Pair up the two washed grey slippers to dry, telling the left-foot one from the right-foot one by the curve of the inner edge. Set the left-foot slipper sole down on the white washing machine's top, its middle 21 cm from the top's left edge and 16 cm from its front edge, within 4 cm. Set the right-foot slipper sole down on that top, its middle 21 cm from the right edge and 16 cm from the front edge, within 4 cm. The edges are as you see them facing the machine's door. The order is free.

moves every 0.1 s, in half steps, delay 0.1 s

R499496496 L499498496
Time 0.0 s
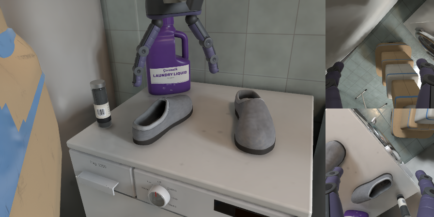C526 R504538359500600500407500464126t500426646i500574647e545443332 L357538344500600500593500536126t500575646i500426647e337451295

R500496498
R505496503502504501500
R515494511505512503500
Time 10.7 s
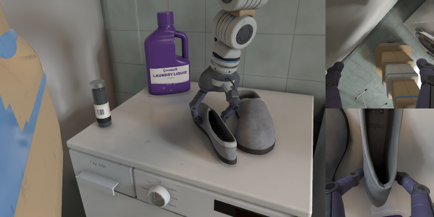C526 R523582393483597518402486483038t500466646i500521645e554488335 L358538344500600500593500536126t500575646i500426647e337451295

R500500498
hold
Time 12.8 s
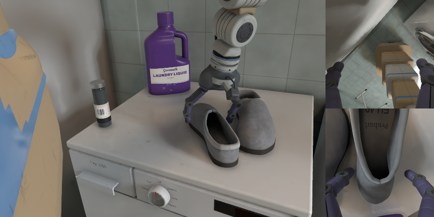C526 R524579393483597518402486484090t500446646i500553647e554488335 L358538344500600500593500536126t500575646i500426647e337451295

R531426501500508500500
R553428506500514500500
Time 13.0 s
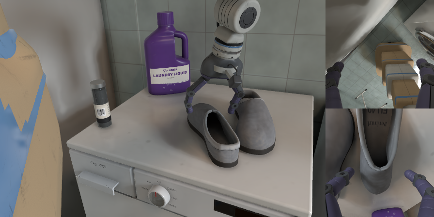C526 R525572393484597519402486485090t500446646i500553647e556486333 L358538344500600500593500536126t500575646i500426647e337451295

R572440510500518500500
R585454511500520500500
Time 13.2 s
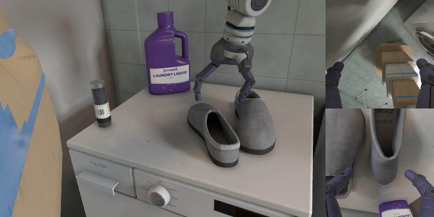C526 R532565394484597520401486491090t500446646i500553647e558483331 L358538343500600500593500536126t500575646i500426647e337451295

R587472510500522498500
R574488509500520498500
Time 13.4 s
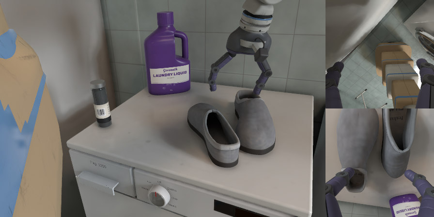C526 R542561396486597521401486498090t500446646i500553647e559482330 L358538344500600500593500536126t500575646i500426647e337451295

R553494506500514498500
R531496501500508500500
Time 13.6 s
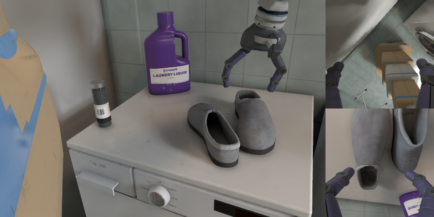C526 R549560397487597521401486505090t500446646i500553647e559481330 L358538344500600500593500536126t500575646i500426647e337451295

R512496499
R501496498501502498500
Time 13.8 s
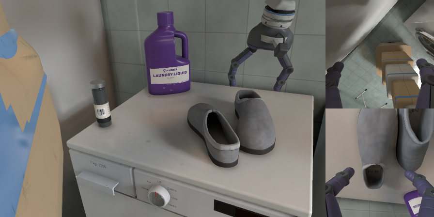C526 R552560398487597521401486507090t500446646i500553647e559481330 L358538344500600500593500536126t500575646i500426647e337451295

hold
hold
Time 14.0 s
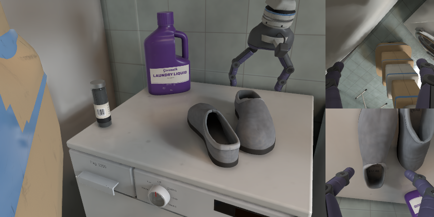C526 R552560398488597522401486508090t500446646i500553647e559481330 L358538344500600500593500536126t500575646i500426647e337451295

hold
R499498496
R499502496
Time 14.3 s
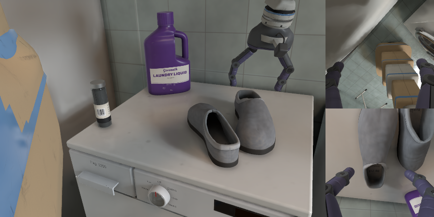C526 R552560398489597522401487508090t500446646i500553647e559481330 L358538344500600500593500536126t500575646i500426647e337451295

R499510494
R497524495e496502507
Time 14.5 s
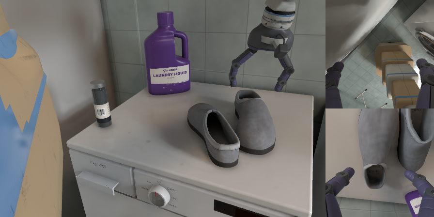C526 R552561398489597522401487508090t500446646i500553647e559481330 L358538344500600500593500536126t500575646i500426647e337451295

R497542497
R499554496
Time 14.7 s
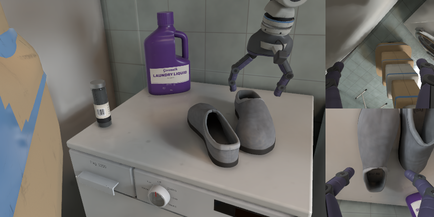C526 R552565398489597522401487508090t500446646i500553647e559482330 L358538344500600500593500536126t500575646i500426647e337451295

R499560496
R499552496
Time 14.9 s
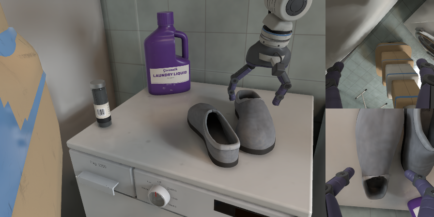C526 R552571398489597522401487508090t500446646i500553647e558483331 L358538344500600500593500536126t500575646i500426647e337451295

R499542496
R499528496
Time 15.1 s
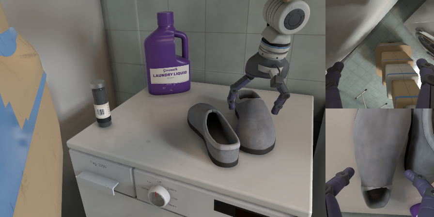C526 R552577398489597522401487508090t500446646i500553647e557486332 L358538344500600500593500536126t500575646i500426647e337451295

R499516496
R498504499
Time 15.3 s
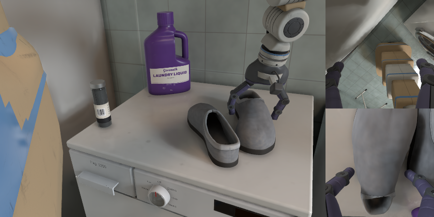C526 R552580397489597522401487508090t500446646i500553647e556487332 L358538344500600500593500536126t500575646i500426647e337451295

hold
R499496496
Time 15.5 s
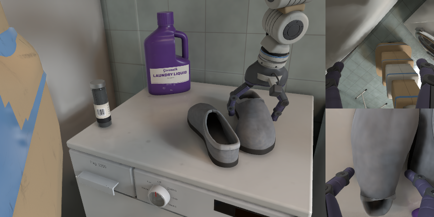C526 R552581398489597522401487508090t500446646i500553647e556488333 L358538344500600500593500536126t500575646i500426647e337451295

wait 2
Rt500506500i500495500
hold
Ri500495500
